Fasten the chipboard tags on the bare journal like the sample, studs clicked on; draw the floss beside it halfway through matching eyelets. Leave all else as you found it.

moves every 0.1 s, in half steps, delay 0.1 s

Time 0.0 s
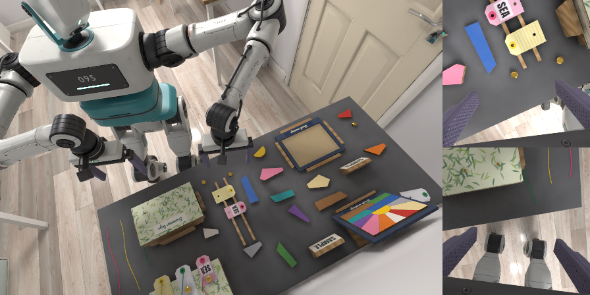C561 R404666318500600500401500488128e330615312 L487680332500600500401500488128e519593397

hold
R500494500 L500494500
R500480500e500482500 L500480500e500482500
R500464500e500464500 L500464500e500464500
R500458500e500456500 L500456500e500456500
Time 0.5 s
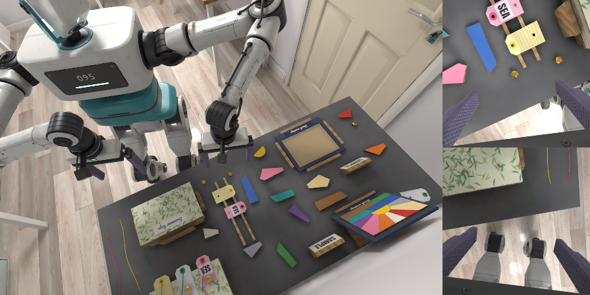C561 R404661318500600500401500488128e331611312 L487675332500600500401500488128e519589397

R500460500e500460500 L500460500e500458500
R500468500e500466500 L500470500e500464498
L500486500e500480498
hold
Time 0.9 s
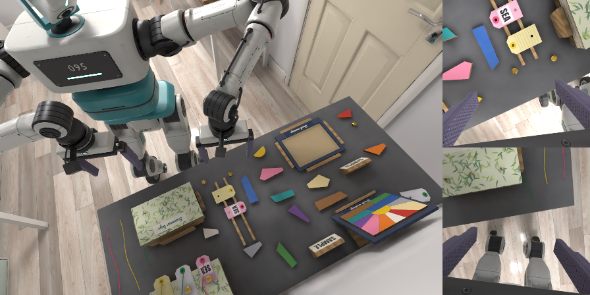C561 R404655318500600499401500488128e330604312 L487668332500600500401500488128e519582397

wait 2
R500498500
hold
L502500500
L504498500
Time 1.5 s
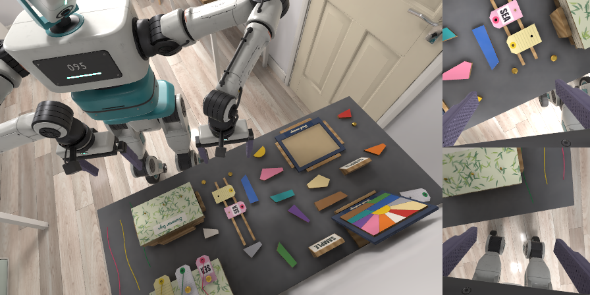C561 R404655318500600500401500488128e330604312 L487669332500600500401500488128e519581397

L510498499
L516498499498500500500
L520496499e505508518
L524494500498500502500e503506518
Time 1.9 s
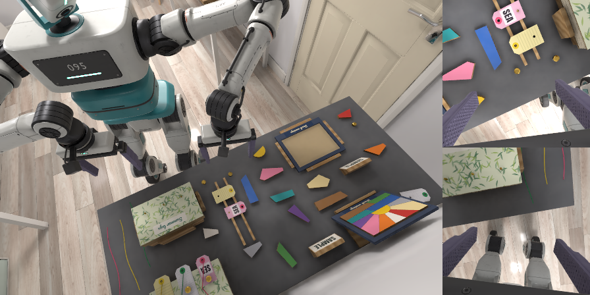C561 R404655318500600500401500488128e330604312 L490668332500600499401500488128e520583399

L526494498498502502500e505512520
L528496498496502502500e506518524
L530498500496502502500e506522524
L530498498498504504500e507524520
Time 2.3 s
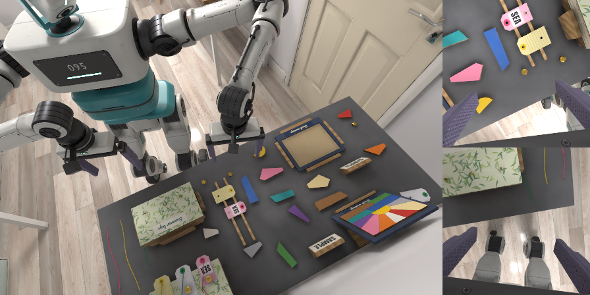C561 R404655318500600500401500488128e330604312 L495667331498600497401498489128e521586403

L528500498498506506500e505526516
L526502498496506506500e505532518
L522504497496508506500e505538516
L518508495498512506500e505542510
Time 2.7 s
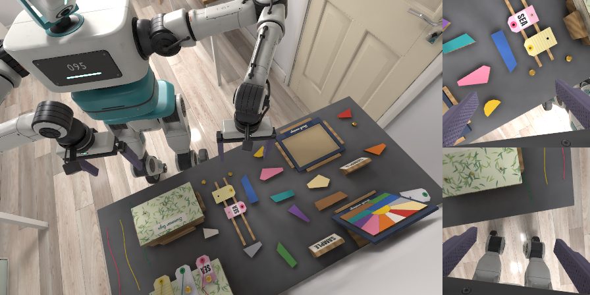C561 R404655318500600500401500488128e330604312 L502667331493600494400493494128e523595409

L513510491497514508500e504542500
L505512488495516508500e504544496
L499512484495520508500e503548492
L495510480495524508500
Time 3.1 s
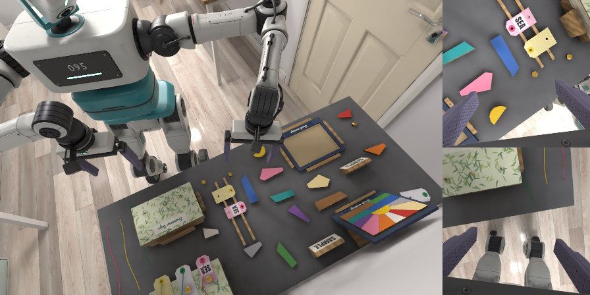C561 R404655318500600500401500488128e330604312 L504669329486599492401487506128e523605408

L490512475495526508500e500546474
L482510471496528506500e498532464
L480502467496530504500e497526458
L476500464496532504500e495524454
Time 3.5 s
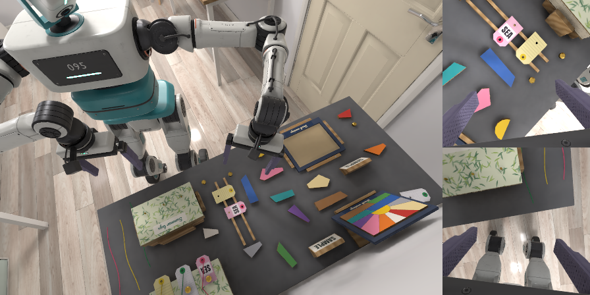C561 R404655318500600500401500488128e330604312 L501672323479598493406482527128e523613401

L476496462496534502500e493520451
L477492460496534500500e491512447
L475486460494534498500e491502449
L477482460494534496500e489498447
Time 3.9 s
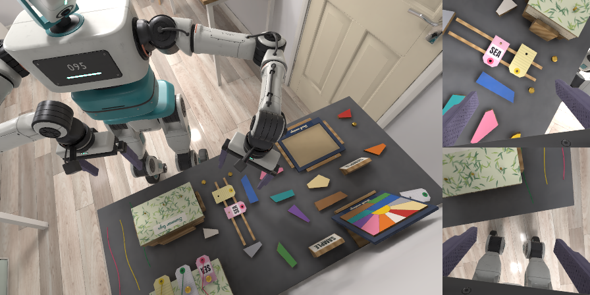C561 R404655318500600499401500488128e330604312 L496670314476597496416482551128e521616389

L480478463496534494500e488492445
L482474463497534492500e487484449
L486472465497532490500e487478453
L488470467497530490500e487474457
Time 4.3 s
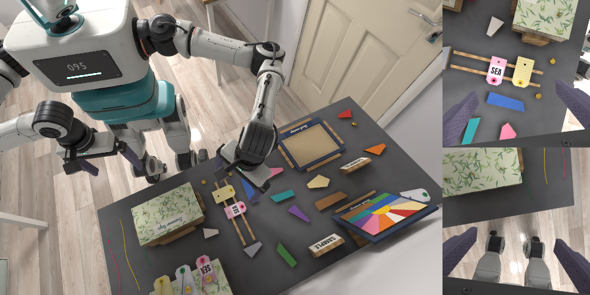C561 R404655318500600500401500488128e330604312 L492666307480598499430487570128e519614380

L492468471497526488500e487474461
L496466474497524488500e486476465
L499468478499522488500e488472471
L499470480499518490500e490472475
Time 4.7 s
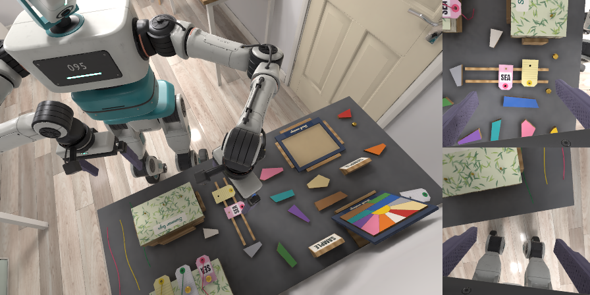C561 R404655318500600500401500488128e330604312 L491658300490599500447495585128e515607370

L499470484499516490500e487476479
L501474486499514490500e489478481
L503478488499510492500e493478489
L503484492498508494500
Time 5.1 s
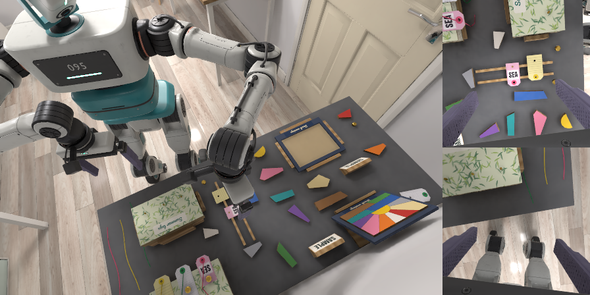C561 R404655318500600500401500488128e330604312 L491652297497600500457498590128e514603366

L502488496500506496500
L502494498
L500498498
hold
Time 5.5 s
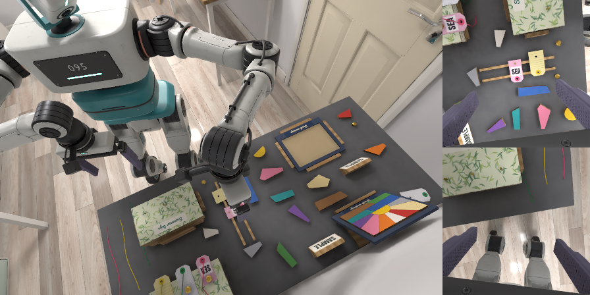C561 R404655318500600500401500488128e330604312 L491650295500600500461500592128e513601365

hold
R485502489e482486499
R468504474e462478499 Le500498500
R443506452e438486502
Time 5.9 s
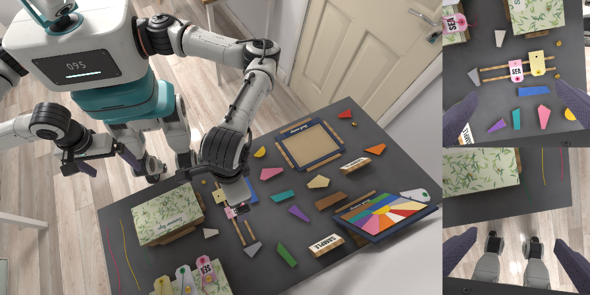C561 R400655315500600499401500488128e326602312 L491649295500600500460500592128e513600365

R422508435 L500506500500500500477
R413506424 L500518498
R409508424 L500546500500500500460
R407508422 L500582500500500500460
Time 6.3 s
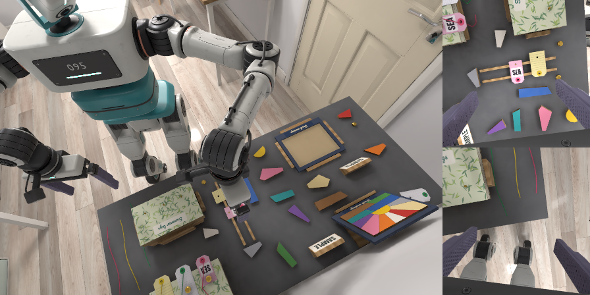C561 R382657300500600500401500488128e309603314 L491655295500600500460500592120e513603365

R407510420 L500610500500500500460
R411510424 L500622500500500500470
R416508430 L498618500e500536504
R435506446 L498592500e500522504
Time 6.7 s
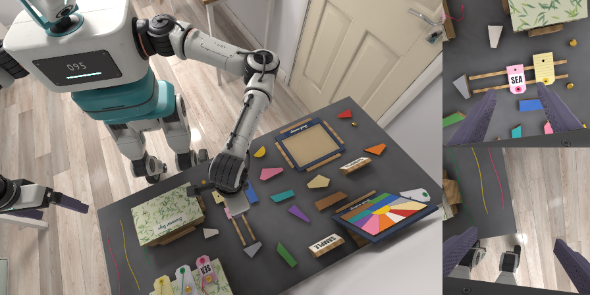C561 R362659283500600500401500488128e297604318 L491680295500600500460500592068e513611367

R458504465 L500558500
R481502485 L500528500
hold
hold
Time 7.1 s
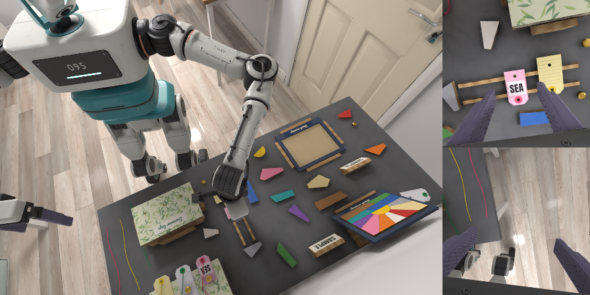C561 R357660278500600500401500488128e295604319 L491688295500600500461500592068e513613366

hold
hold
L500510500500500500489
L500522500500500500484
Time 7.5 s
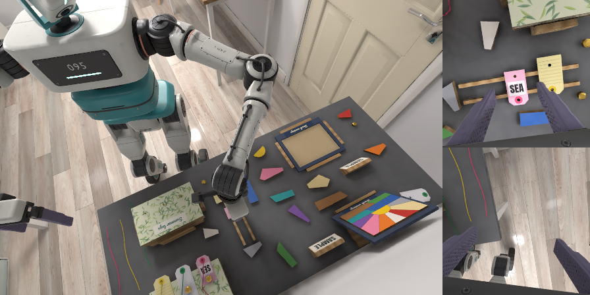C561 R357659278500600500401500488128e295604319 L491689295500600500460500592068e513614367

L500536500
L500542500
L500536500
L500526500
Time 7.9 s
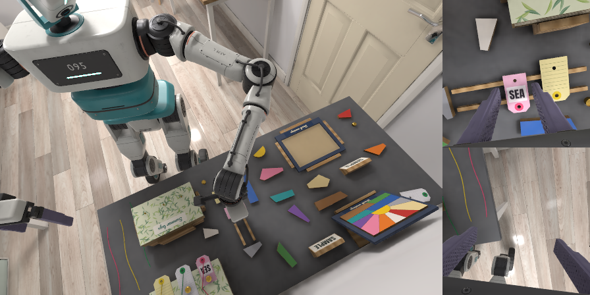C561 R357659278500600500401500488128e295604319 L491696295500600500461500592052e513616366

L500516500
L500510500
hold
hold
hold
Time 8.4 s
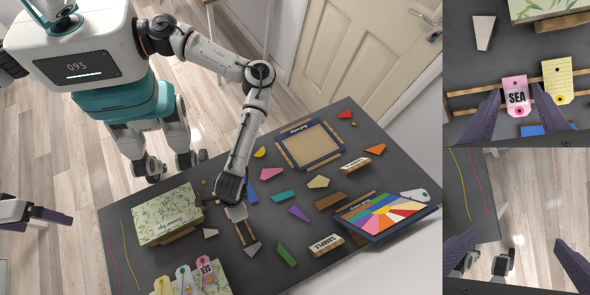C561 R357659278500600500401500488128e295604319 L491699295500600500460500592052e512617366

L500504500500500500485
hold
hold
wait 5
L498492500500498498500
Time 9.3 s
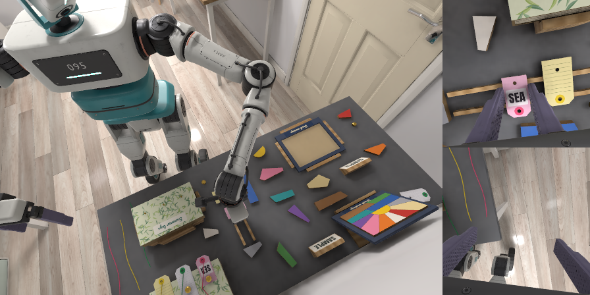C561 R357659278500600500401500488128e295604319 L491699295500600500460500592039e512617366

L494476502500492498500
L482450505500474500500
L467430510500454500500
L453424513500436500500
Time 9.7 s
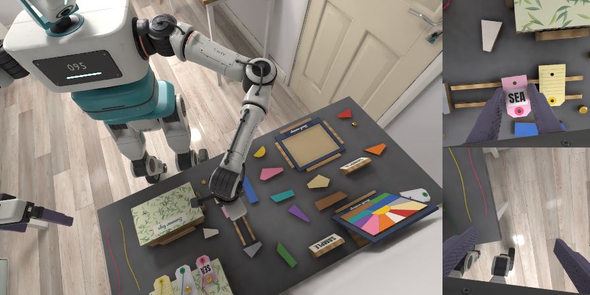C561 R357659278500600500401500488128e295604319 L488691296500600500448500585039e513616366

L443426514500422500500e499474492
L441436516500416502500e497476490
L441450518500416502500e493482485
L439470516502416502500
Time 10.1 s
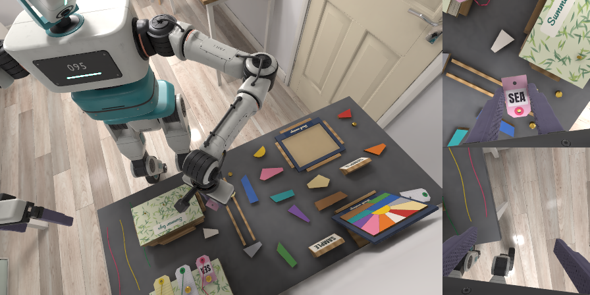C561 R357659278500600500401500488128e295605319 L474675299500600499406501535039e512610364

L439486516502416500500
L441492516502418500500
L447494515500424502500
L459496511500442502500
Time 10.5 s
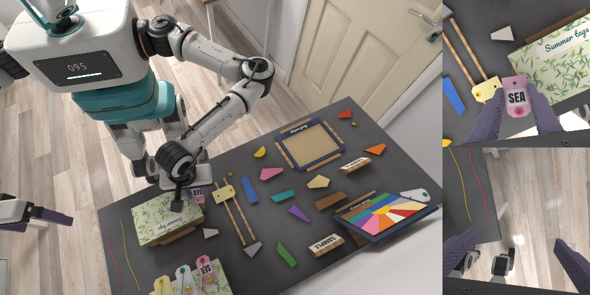C561 R357659278500600500401500488128e295605319 L461672303501600500403501475039e510610360

L473498508500462500500
L488500505500480500500
L496500502
hold
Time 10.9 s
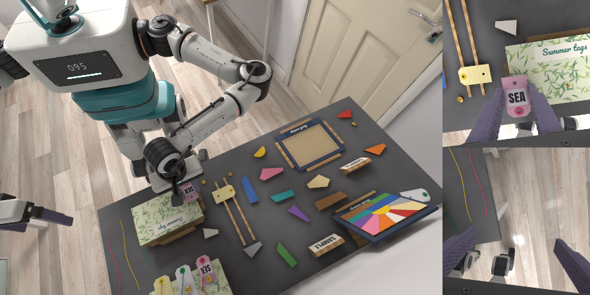C561 R357659278500600500401500488128e295605319 L457672304501600499410500457039e508611359

hold
L490504501502500502500
L478508507
L463512510
L457516511
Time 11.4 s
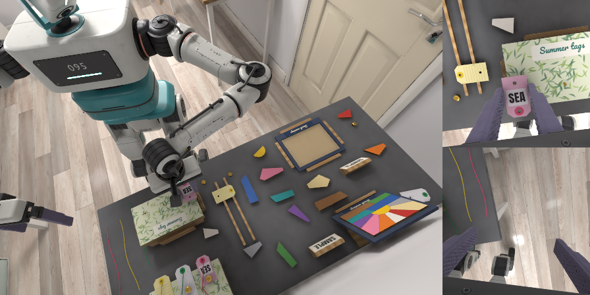C561 R357659278500600500401500488128e295605319 L455673304500600500409500457039e508611358

L463518510
L474518506
L488518503
L496518502e500500500
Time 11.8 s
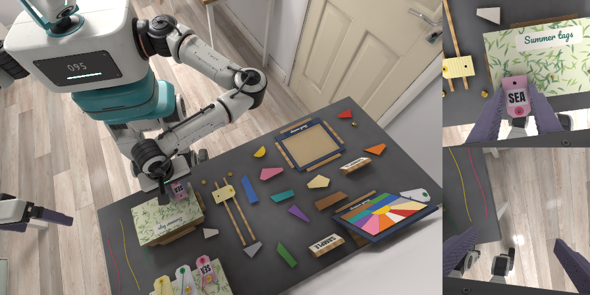C561 R357659278500600500401500488128e295605319 L447677306500600500409500458039e505614354

L500516500
L500514500
L500512500
L500508500
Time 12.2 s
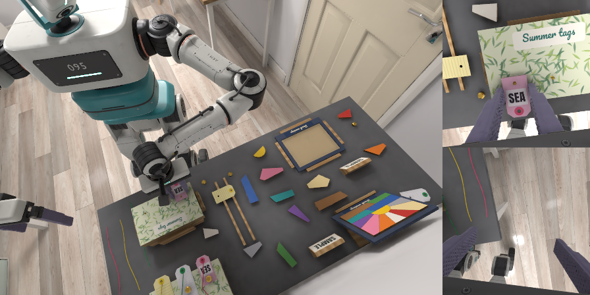C561 R357659278500600500401500488128e295604319 L447680307500600500409500457039e505614354

hold
hold
L500506498502500500507
hold
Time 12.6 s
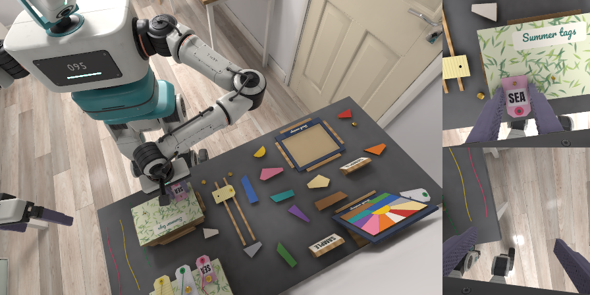C561 R357659278500600500401500488128e295604319 L447681307500600501410500457039e505614354

R500500498
L498506498
L500506500500500500500
hold
hold
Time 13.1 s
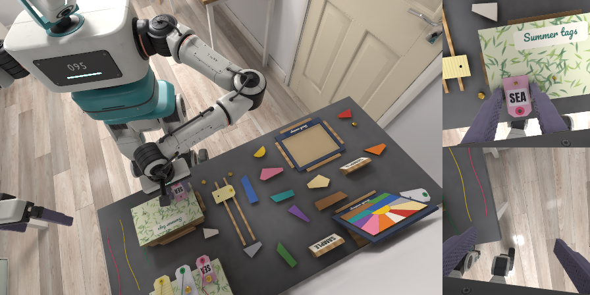C561 R357659278500600500401500488128e295604319 L447681307500600500410500457046e505614354

L500494498
L500480498500502500507
L508464501500512500500
L518460503500524502514
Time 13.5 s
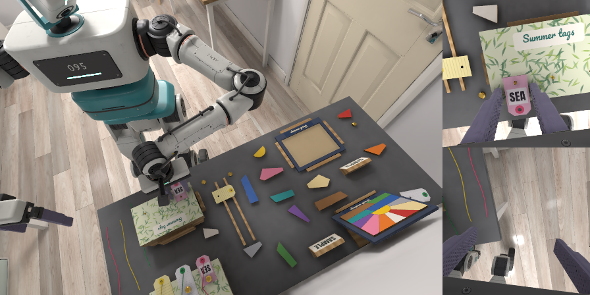C561 R357659278500600500401500488128e295605319 L447678306500600500409500459046e505613354

L534472502500544500500
L546486503500562500507
L552496503500570500500
L556500504500574500507
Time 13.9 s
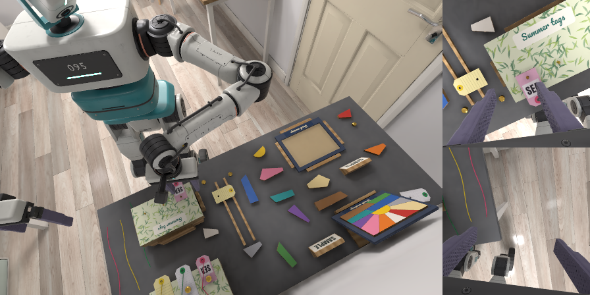C561 R357659278500600500401500488128e295604319 L455672307499600500400499495067e508611358

L558500504500578500500
L558502504500578500500e522492536
L556514504500576500500e518494531
L554530504500576500500e518504533
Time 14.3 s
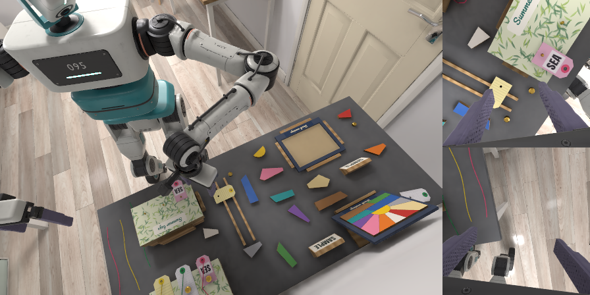C561 R357659278500600500401500488128e295604319 L468673308499600501414499551074e513610366

L552550503498572500500e516512533
L548564503498564500500e512516529
L536558504500548498500e505512514
L522540501500532498500
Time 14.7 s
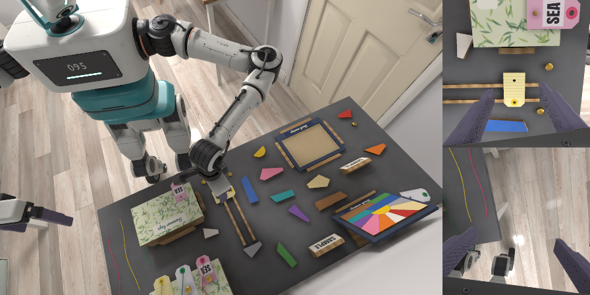C561 R357659278500600500401500488128e295604319 L479685309499600501450499587074e517612373

L510520501498516500500
hold
L500498500500500500500
hold
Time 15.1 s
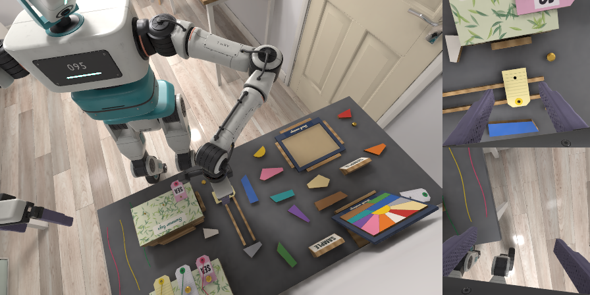C561 R357659278500600500401500488128e295604319 L481688310499600500460499591074e517613375

hold
L500512500500500500489
L500524500500500500484
L498536500
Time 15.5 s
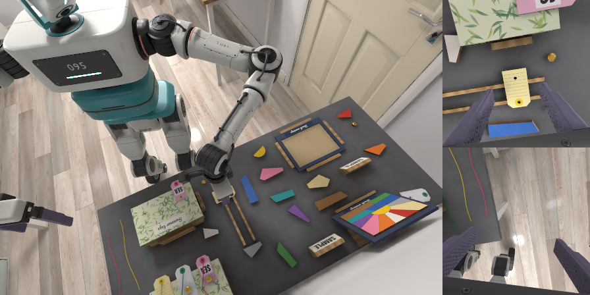C561 R357659278500600500401500488128e295604319 L481690309499600501460499591074e517613374

L498542500498500498500
L500538500
L500526500
L500516498
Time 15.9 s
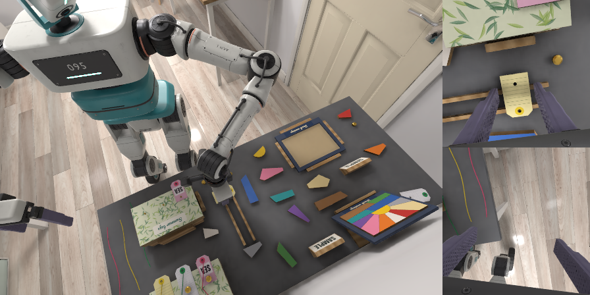C561 R357659278500600500401500488128e295604319 L480698309500600500460500591058e516616374

L500508500
L500506500
hold
hold
L500506500500498500485
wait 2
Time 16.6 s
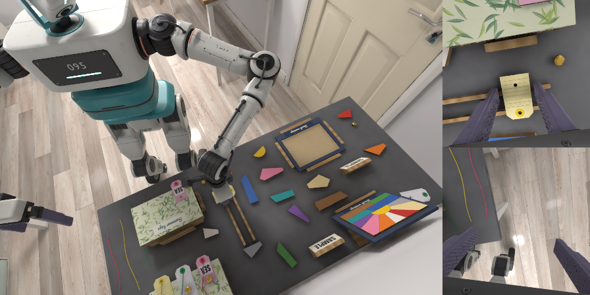C561 R357659278500600500401500488128e295604319 L480699309500600500459500591058e516617373

hold
hold
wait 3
L498494502
L496476500500496500500
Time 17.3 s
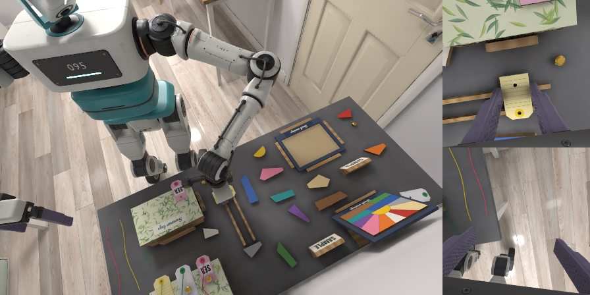C561 R357659278500600500401500488128e295604319 L480699309500600500459500591046e516617373

L488444495500488500500
L478422495500478500500
L464414492500466500500
L455416489500454500500e488472469
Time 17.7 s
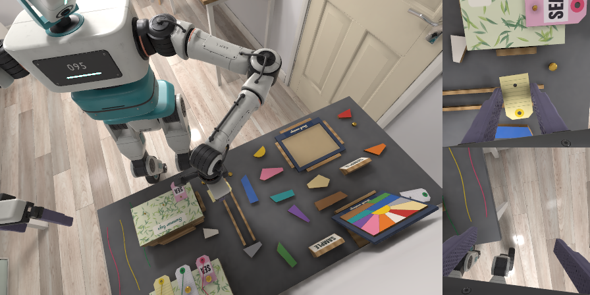C561 R357659278500600500401500488128e295604319 L477686308500600500448500585046e516614373

L443438486500442500500
L435464484500430500500
L427484479502424500500
L423492479502420500500
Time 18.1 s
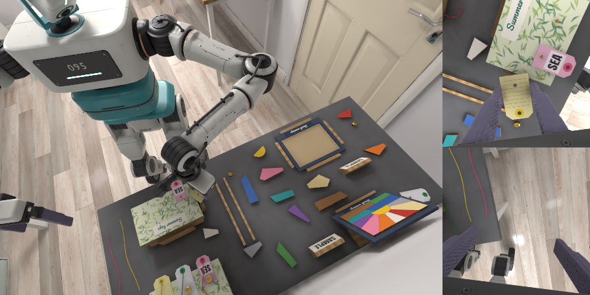C561 R357659278500600500401500488128e295604319 L464674305501600500415501552046e512610364

L421496479500418502500
L423496479498418502500
L425496481500422500500e457498453
L431498483500428500500
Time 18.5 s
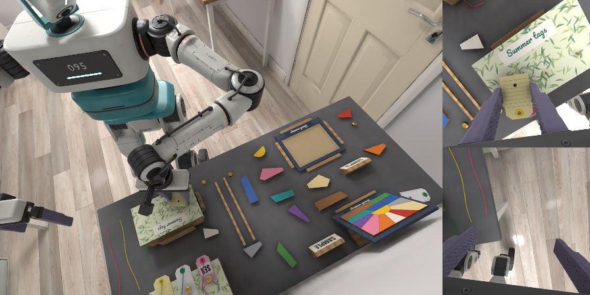C561 R357659278500600500401500488128e295604319 L447673300500600500400500493046e503612352

L447498486500444500500
L467498490500464502500
L484498495498482502500
hold
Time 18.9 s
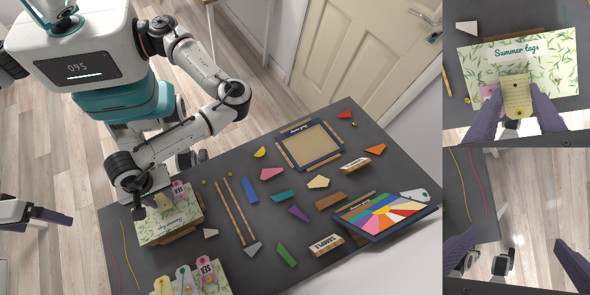C561 R357659278500600500401500488128e295605319 L436672297500600500410500457046e495611344

hold
L500500500
L498500500
L488502497
L476506492
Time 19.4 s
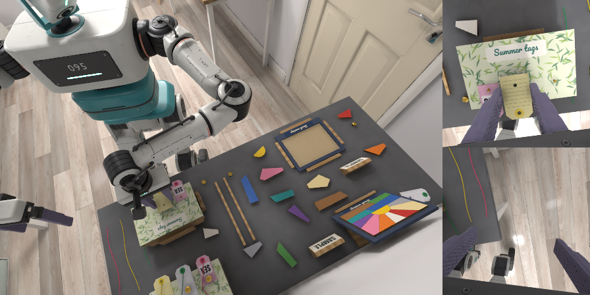C561 R357659278500600500401500488128e295605319 L436672297500600500410500457046e495612344

L463508489
L453510487
L449510487
L449510489
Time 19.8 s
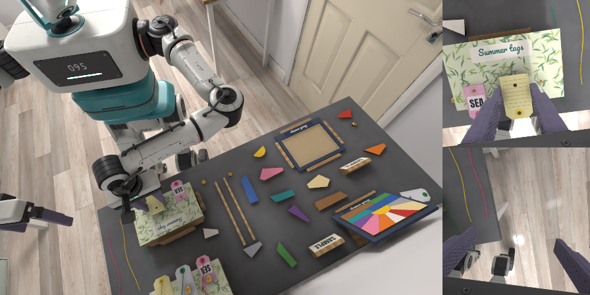C561 R357659278500600500401500488128e295605319 L429674295500600500410500457046e489613340

L457512489
L469514490500500500500
L482516495
L494518500
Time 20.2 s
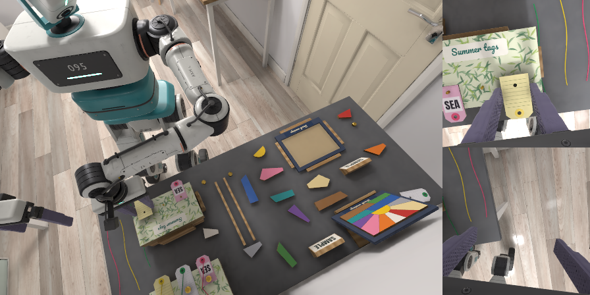C561 R357659278500600500401500488128e295605319 L419677292500600500410500457046e481614335

L500516500
L502514500e500500500
L500512500
L500508500
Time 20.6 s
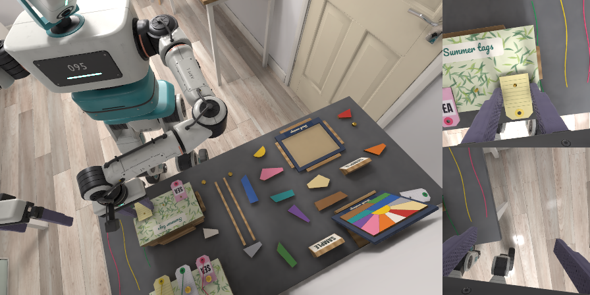C561 R357659278500600500401500488128e295604319 L418680292500600500410500457046e480615335

L500506500
hold
hold
L500506500502500500507
hold
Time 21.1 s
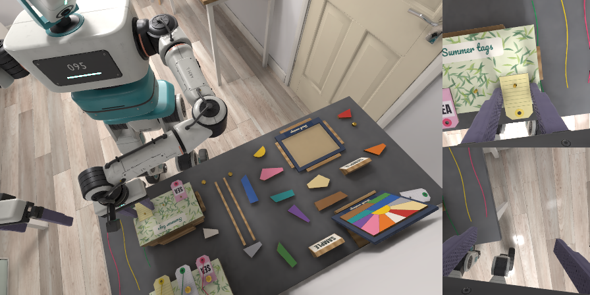C561 R357659278500600500401500488128e295604319 L418681292500600500410500457046e480615335

hold
hold
hold
hold
hold
